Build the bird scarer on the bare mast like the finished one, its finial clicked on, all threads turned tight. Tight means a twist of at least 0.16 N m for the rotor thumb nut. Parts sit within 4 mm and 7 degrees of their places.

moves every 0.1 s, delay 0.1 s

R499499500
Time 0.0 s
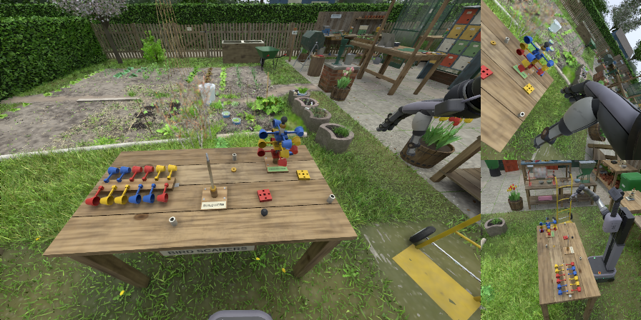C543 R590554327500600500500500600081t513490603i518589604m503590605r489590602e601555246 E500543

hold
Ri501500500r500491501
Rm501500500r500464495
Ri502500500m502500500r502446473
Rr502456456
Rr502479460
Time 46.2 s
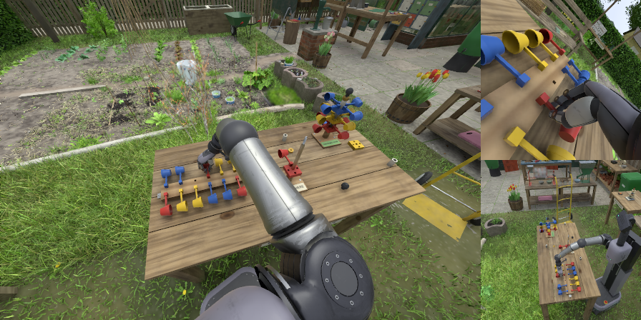C550 R458648359501600491403499474001t513531604i520545606m505545605r492534552e495560316 E467550

R500484499i498491496r500500498
R500480499
R500476499m500494497r500500498
R500476499
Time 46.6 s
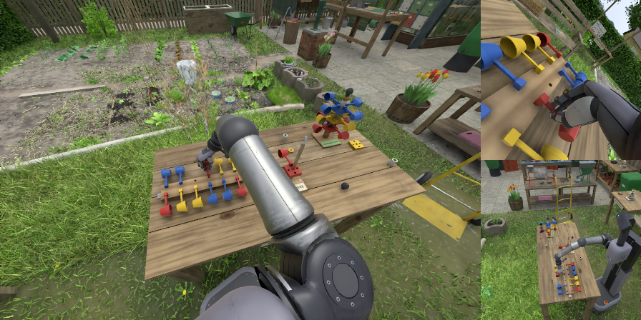C550 R458642360501600491403499474001t512531604i521544605m505545606r492534549e495556315 E467550

R499481499
Ri498493497r500501498
hold
R500497499
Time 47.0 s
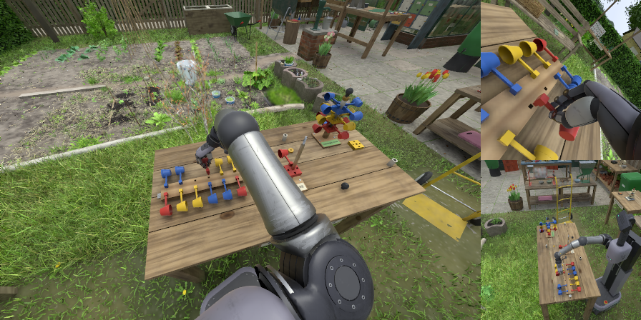C550 R458638360502600491403499474001t512531604i521544605m505545606r492535548e495553314 E467550

hold
hold
R501491499
R504483500500501500500
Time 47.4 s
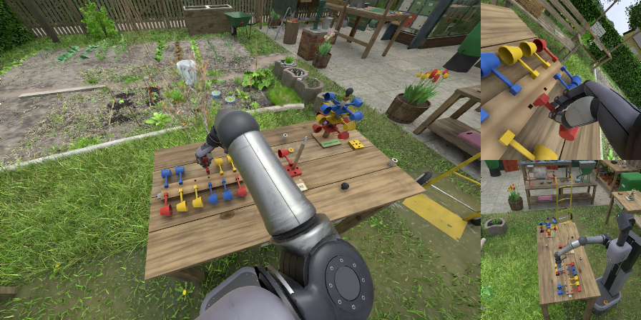C550 R458638360502600491403499474001t512531604i521544605m505545606r492535547e495553314 E467550

R516474503501505499500e511476497
R530468506501510499500
R547463511501515498500
R559460515501518498500
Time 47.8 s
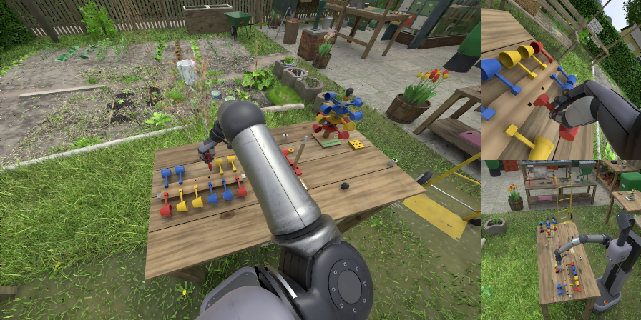C550 R465629362502600492402500482001t512531604i521544605m505545606r492535547e499544313 E467550

R568460517501521498500
R572461516502522498500t503515494m499493496r500501500
R575465515502523498500e535468491
R577468513502523497500e535472491
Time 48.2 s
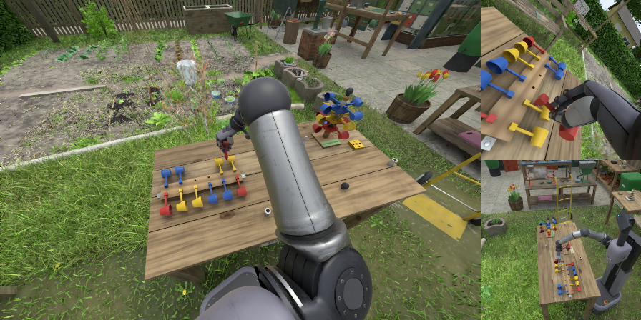C550 R487617367502600493400502505001t513531604i521545605m505545605r492536547e509533310 E467550

R580472511502524497500
R581476509502525497500
R582481507502525498500
R583486504502526498500
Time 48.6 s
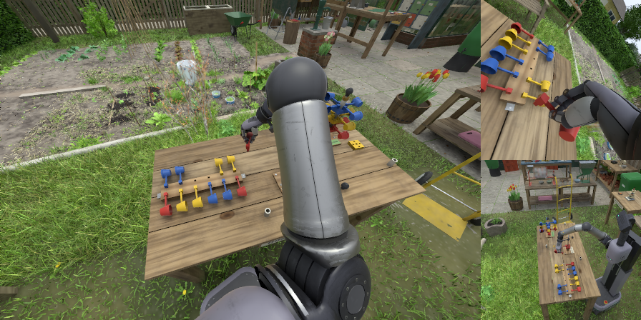C550 R515609371503600495406504534001t513531604i521545605m505545605r492536547e519526308 E467550

R584492501502526498500e534491494
R584496498502527497500e534493494
R584502494503528497500
R583508489503530497500
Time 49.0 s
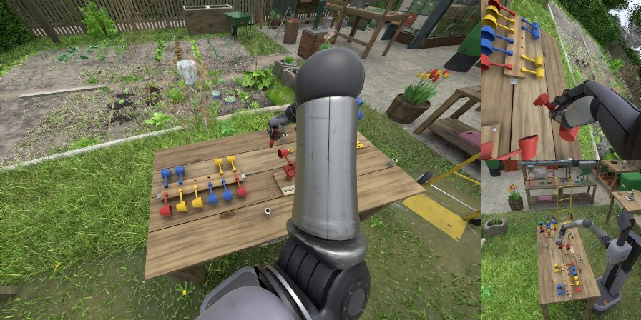C550 R541608371504600496420505560001t513531604i521545605m505545605r492536547e530524306 E467550

R580515483504533498500
R575520478504536498500
R562524471505538498500e529493486
R545526467504538498500e520491486
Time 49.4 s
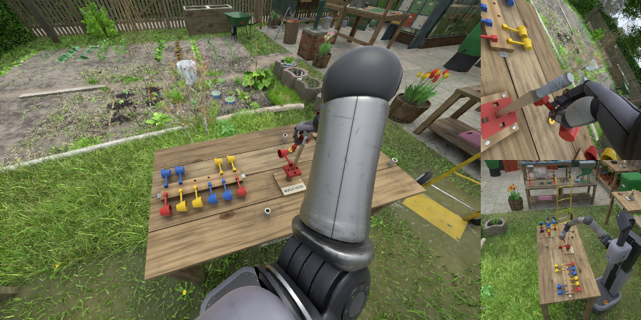C550 R562614366504600499444503583001t513531604i521545605m505545605r492536547e539523303 E467550

R524527467503533498500e509493490
R507527471502525498500e498497498
R495525479501516499500e491502505
R490521487t501514495i497492497e491505508
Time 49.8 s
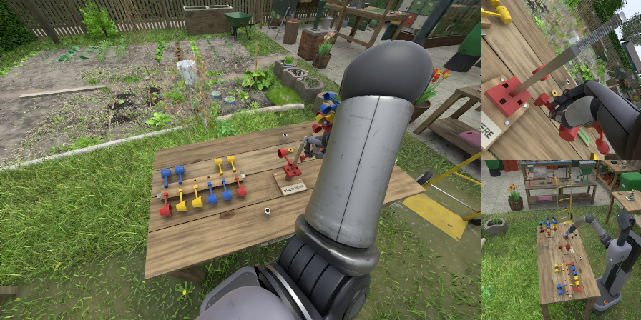C550 R567622357505600501472501596001t513531604i521545605m505545605r492536547e541521301 E467550

R491514493500504499500e494505506
Re497503504
hold
R498500499
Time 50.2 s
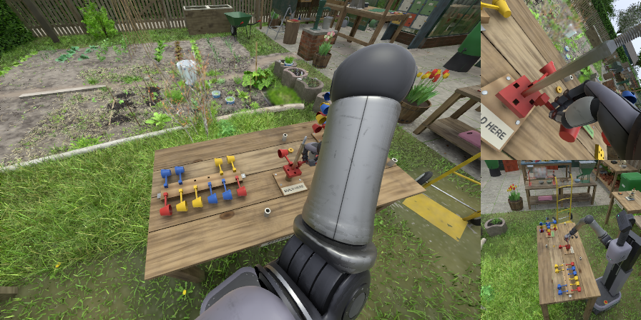C550 R565626355506600501475501597001t512531604i519545606m505545605r492536547e539522303 E467550

hold
hold
R499500501500497503500
R498502501500494506500
R498503501
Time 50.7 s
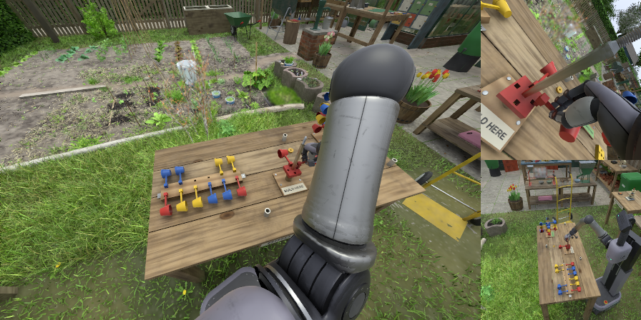C550 R565626355504600501473500596001t512531604i519545606m505545605r492536547e540523303 E467550

R499504501
R499504500
R499504500
R499504499
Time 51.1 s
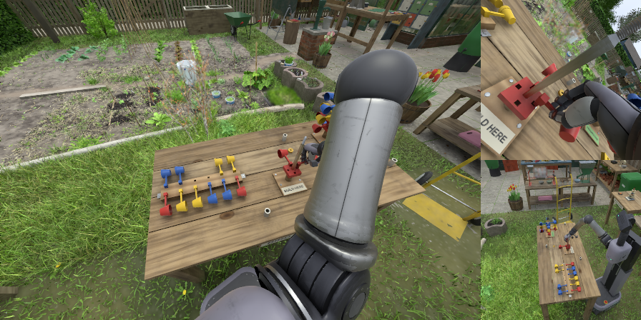C550 R565627356501600501470500595001t512531604i519545606m505545605r492536547e542524304 E467550

R499504499500500501500
R499504499500500503500
R500505499499500505500
R500504499499500505500
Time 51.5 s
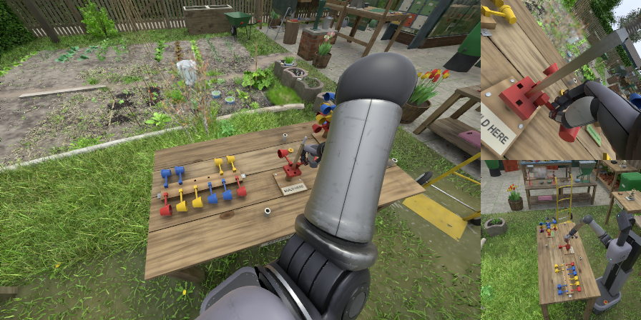C550 R564629356499600501470499595001t512531604i519545606m505545605r492536547e544525305 E467550

hold
hold
hold
hold
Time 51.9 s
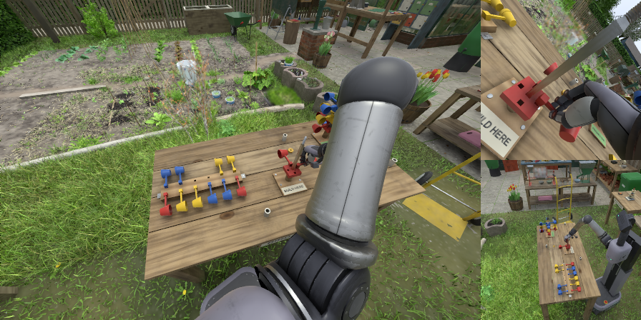C550 R564630356495600500470499595001t512531604i519545606m505545605r492536547e545526305 E467550

hold
hold
R499499500
hold
hold
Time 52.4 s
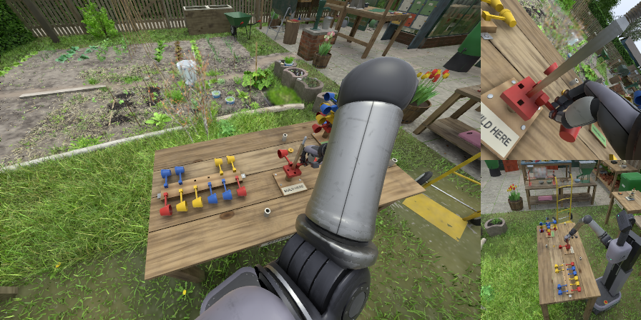C550 R564630356495600500470499595001t512531604i519545606m505545605r492536547e545526305 E467550

hold
R499502499501500501500
R499504499502500501500
R500506498502500502500
R500506498502500502500t501511496i499495498m500495497
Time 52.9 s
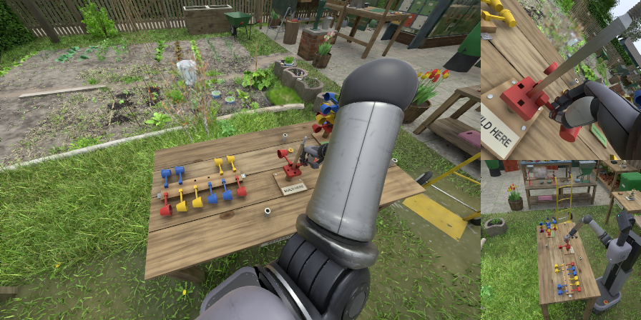C550 R564631356494600501470497595001t512531604i519545606m505545605r492536547e546527305 E467550

R500504498502501502500t500504499i500498499m500498499
Rt500499500i500501500m500501500
Rt500498500i500502500m500502500
Rt500497500i500503500m500503500
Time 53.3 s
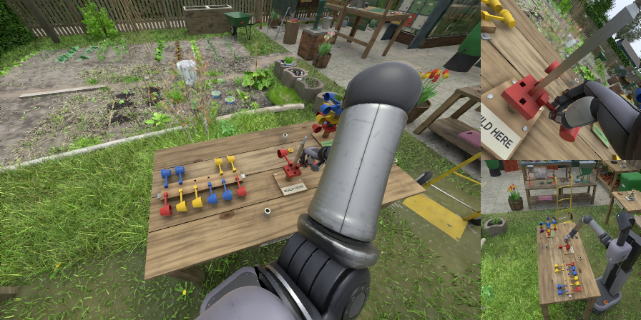C550 R564632355493600503471495596005t512529604i520546606m505546606r492536547e548528305 E467550

Rt500496500i500504500m500504500
Rt500492500i500510500m500510500r500499504
Rt501495500r500498505
Rr500498506
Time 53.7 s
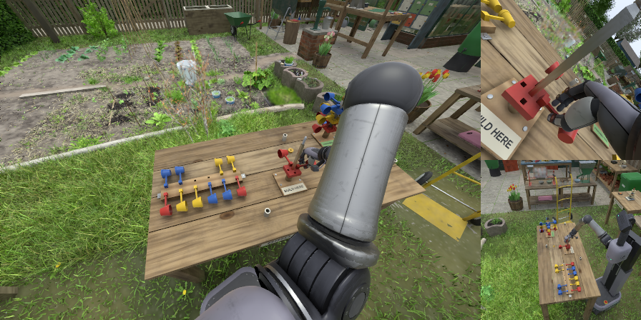C550 R564632355493600503471495596019t512523604i520554606m505554605r492535550e548528305 E467550

Rr500499504
Rr500500503
Rr500500502
hold
hold
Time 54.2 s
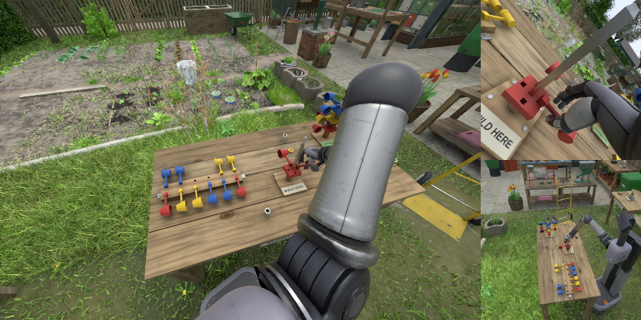C550 R564632355493600503471495596022t513522604i520557606m505557605r492534555e548528305 E467550

R500492500
R501483500
R504472502500499500500
R505464505500497500500
R499463512501490499500
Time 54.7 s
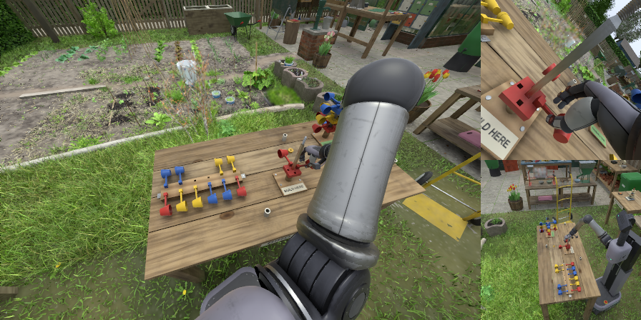C550 R565627356493600503470495595022t513522604i520557606m505557605r492534555e545525303 E467550

R489466520502482499500
R475467530504472498500e490500503
R462466537505464498500e490504507
R448464538507458498500e487505508
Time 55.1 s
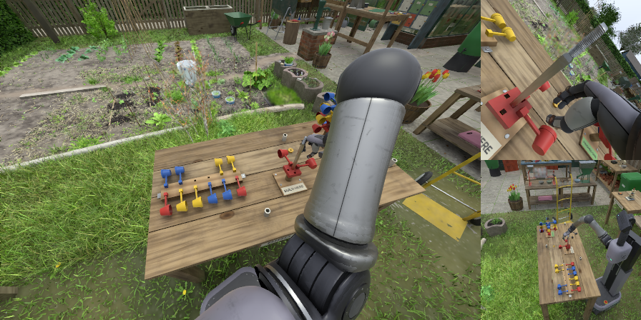C550 R560615364493600504447493585022t513522604i520557606m505557605r492534555e541523304 E467550

R438463533507455497500e482504508
R428464524507456497500e477500505
R421468514507458497500
R417473502507462497500
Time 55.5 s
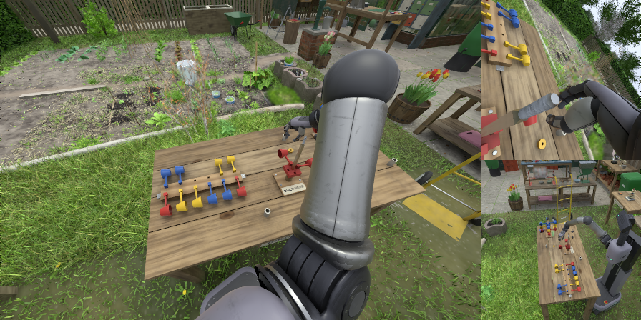C550 R543605373494599508418490556022t513522604i520557606m505557605r492534555e534524305 E467550

R415480493507466497500
R414487484506471497500e463488488
R414493477505474497500e463487485
R415498472505478497500e463488482
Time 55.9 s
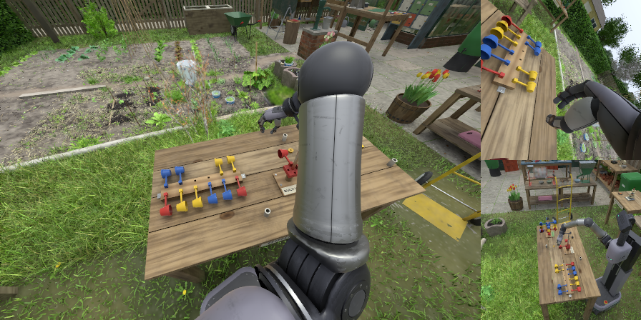C550 R517599372493599513403491522022t513522604i520557606m505557605r492534555e523520303 E467550

R417503468504480497500e463489481
R418508465504483498500
R420512462504485498500
R422516460503487498500
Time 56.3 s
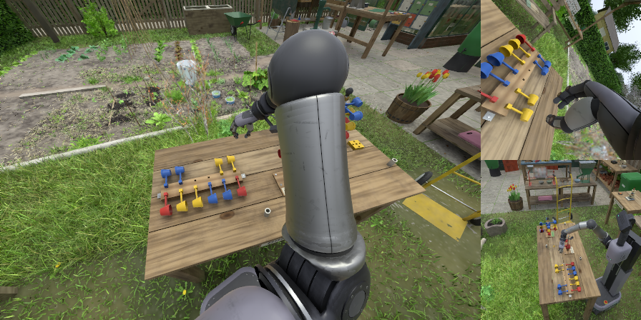C550 R488601361494598516400494498022t513522604i520557606m505557605r492534555e511517297 E467550

R423519458503488498500
R425523457503490498500e466502484
R426526456503491498500e468505485
R428528456503492499500
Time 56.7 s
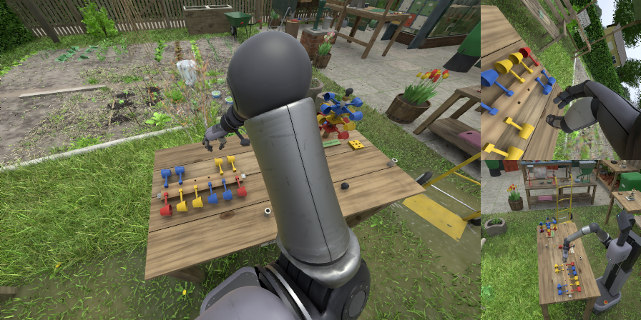C550 R467607351494598518401496488022t513522604i520557606m505557605r492534555e500518291 E467550

R429531455502493499500
R430533455502494499500e470514492
R431535454502494499500e474517498
R432535454502495499500e480519506
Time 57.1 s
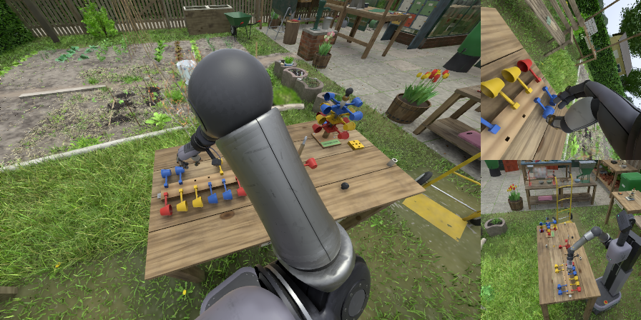C550 R445616338494598521402498480022t513522604i520557606m505557605r492534555e490521289 E467550

R434535456502495499500e484523512
R443536462502496500500e486527518
R454537470502496500500e486530519
R470535480
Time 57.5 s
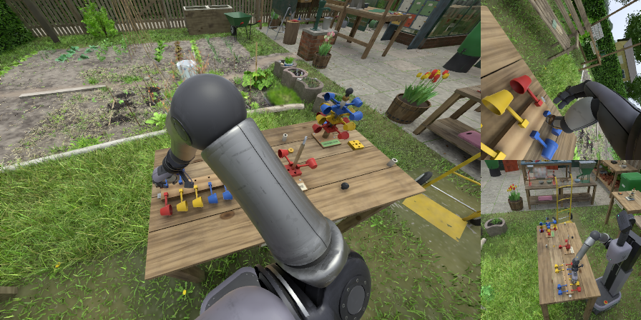C550 R426628325494597522403500475022t513522604i520557606m505557605r492534555e485529293 E467550

R484531488
R493521494
R498511498
hold
